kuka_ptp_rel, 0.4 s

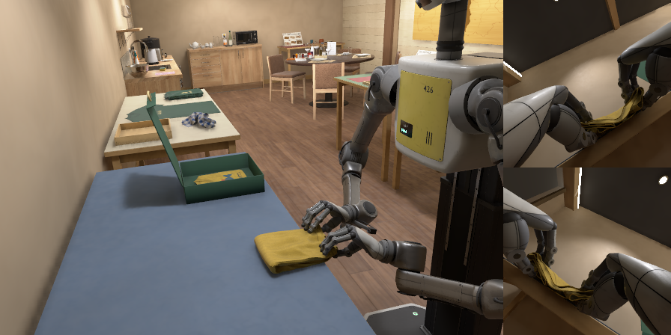R joints 1 37 -66 102 -106 -60 125, 418 -68 23, 89 25 -38, 37 11 92, 7, tips 16 34 135, 25 57 136, 7 58 136, -11 59 132. L joints 5 34 -73 101 -102 -66 120, 416 46 24, 89 -23 -38, -37 10 -92, 9, tips 16 -34 135, 25 -59 136, 6 -58 136, -11 -58 132. Torso joints 733. Base. Camera 791 929 649, -18 -91 -36, -97 22 -7

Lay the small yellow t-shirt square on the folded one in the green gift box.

R: PTP_REL {A1 -0.06, A2 0.03, A3 -0.01, A4 0.16, A5 0.01, A6 0.01, A7 -0.13}
R: GRIP(0.0)
R: SET_thumb({thumb_x 0.9, thumb_y 8.7, thumb_z -1.5})
R: SET_index({index_x -0.5, index_y -4.7, index_z -1.7})
R: SET_middle({middle_x -0.3, middle_y -4.7, middle_z -0.7})
R: SET_ring({ring_x 0.0, ring_y -4.7, ring_z 0.4})
L: PTP_REL {A1 -0.05, A2 -0.01, A3 -0.01, A4 0.14, A5 0.01, A6 0.02, A7 -0.15}
L: GRIP(0.0)
L: SET_thumb({thumb_x 1.6, thumb_y -10.8, thumb_z -3.4})
L: SET_index({index_x -0.8, index_y 7.8, index_z -2.5})
L: SET_middle({middle_x 0.1, middle_y 3.9, middle_z -1.6})
L: SET_ring({ring_x 0.0, ring_y 3.6, ring_z -0.9})
